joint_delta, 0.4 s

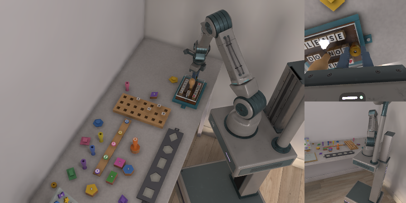R joints 62 40 -22 118 31 29 -61, 132 -437 63, 0 0 -100, -73 -69 0, 25. Torso joints 577. Base. Camera 772 821 1413, -19 -63 -75, -97 24 5

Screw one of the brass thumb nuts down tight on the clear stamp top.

R400537375501646545891475 T499 B500500500
